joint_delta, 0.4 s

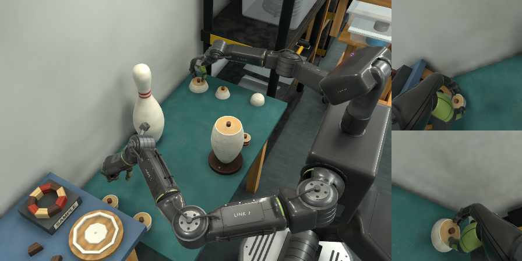R joints 72 37 -66 48 -127 57 -150, 694 -387 58, -1 0 -100, 96 -29 -1, 34, tips 15 22 124, 24 71 126, 7 72 125, -10 40 66, -21 39 59. L joints 80 39 -77 76 50 -74 58, 650 274 121, 0 0 -100, -94 -34 0, 34, tips 15 -22 124, 24 -71 125, 6 -71 125, -10 -40 66, -21 -39 59. Torso joints 279. Base. Camera 78 777 1128, 32 -59 -74, -88 -47 -1

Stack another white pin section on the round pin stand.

R494493498487499488498493t500502500i500498499m500498499r500500500l500500500 L500500500500500500500501t500500500i500500500m500500500r500500499l500500500 B500500500
